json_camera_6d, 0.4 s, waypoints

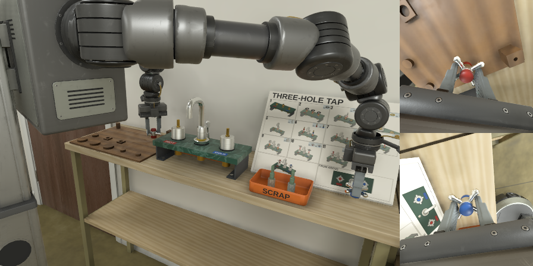R 420 149 765, -1 95 31, -49 27 -83, 33. L -195 -4 1206, -1 95 31, 94 -10 33, 33. Base. Camera 434, 1 -95 -31
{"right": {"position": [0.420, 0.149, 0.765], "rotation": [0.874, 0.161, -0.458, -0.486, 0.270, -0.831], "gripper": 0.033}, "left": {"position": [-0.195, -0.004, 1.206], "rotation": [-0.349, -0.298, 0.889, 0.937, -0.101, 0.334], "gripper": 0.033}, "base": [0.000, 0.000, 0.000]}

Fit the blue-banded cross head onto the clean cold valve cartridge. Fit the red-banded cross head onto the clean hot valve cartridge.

{"right": {"position": [0.308, 0.067, 0.827], "rotation": [0.970, 0.089, -0.225, -0.242, 0.307, -0.921], "gripper": 0.000}, "left": {"position": [-0.141, -0.075, 1.124], "rotation": [-0.310, -0.302, 0.902, 0.951, -0.090, 0.297], "gripper": 0.023}, "base": [0.000, 0.000, 0.000]}
